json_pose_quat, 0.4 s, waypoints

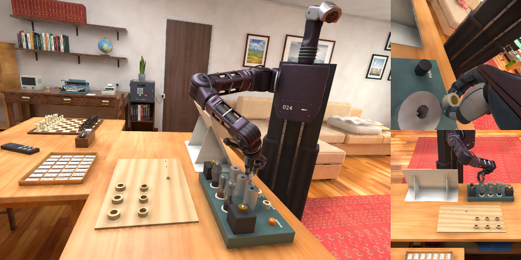R 323 -109 891, 1 2 -100, -98 19 -1, 18, tips 13 23 104, 20 53 105, 6 53 105, -8 36 47, -18 35 42. Base. Camera 1074 27 1259, -85 -44 -28, -48 88 8
{"arm": {"position": [0.323, -0.109, 0.891], "rotation": [0.009, -0.635, 0.773, 0.004], "gripper": 0.018, "thumb": [0.013, 0.023, 0.104], "index": [0.020, 0.053, 0.105], "middle": [0.006, 0.053, 0.105], "ring": [-0.008, 0.036, 0.047], "little": [-0.018, 0.035, 0.042]}, "base": [0.000, 0.000, 0.000]}

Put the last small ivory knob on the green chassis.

{"arm": {"position": [0.323, -0.110, 0.875], "rotation": [0.017, -0.635, 0.773, 0.003], "gripper": 0.003, "thumb": [0.014, 0.034, 0.101], "index": [0.019, 0.048, 0.103], "middle": [0.005, 0.048, 0.103], "ring": [-0.009, 0.036, 0.047]}}
